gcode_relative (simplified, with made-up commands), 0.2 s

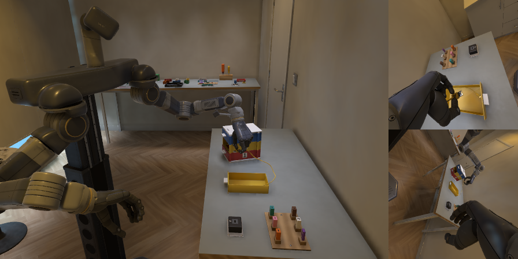R 357 -312 1092, 42 13 -90, -4 99 13, 33, tips 15 23 124, 21 71 126, 4 71 125, -12 71 121, -28 74 109. L 476 343 1026, -11 8 -99, -74 66 13, 4, tips 18 -32 107, 19 -58 109, 6 -45 62, -10 -43 56, -22 -42 51. Base. Camera 762 -733 1570, -40 84 -36, 91 41 -4

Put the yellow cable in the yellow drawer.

T1 G91 G1 X0.0 Y0.0 Z0.0 A0.0 B0.0 C0.0 S33.0
T2 G91 G1 X-25.5 Y-0.7 Z-28.4 A1.6 B1.2 C7.7 S0.0
